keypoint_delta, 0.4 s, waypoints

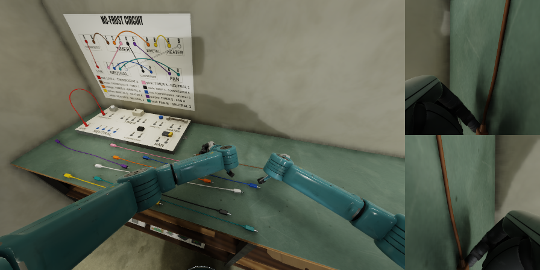R 389 512 332, 69 71 -16, 22 0 98, 8, tips 15 30 125, 15 63 126, 6 44 74. L -11 512 431, -68 71 17, -24 0 -97, 7, tips 15 -31 124, 15 -63 126, 6 -44 74. Base. Camera 525, 0 66 75, 100 0 0

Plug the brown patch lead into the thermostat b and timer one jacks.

R500502499502499509499499493t500508500i501489500m500500500 L500501500501500506498501493t500493500i501508500m500500500 B500500500
